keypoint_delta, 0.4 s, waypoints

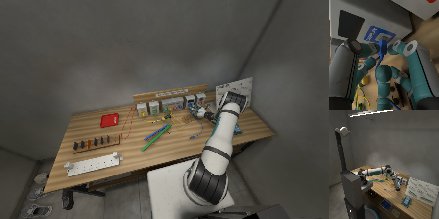R 264 825 730, -63 30 72, -19 83 -52, 36, tips 0 -24 147, 21 -7 147, -5 32 146, 12 -17 94, -22 -7 147. Base. Head -14 49. Camera 878, 0 75 66, 100 0 0

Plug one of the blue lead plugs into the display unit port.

R481488495517520506551522525t500500500i500500500m500500500r500500500l500500500 B500500500 E500500
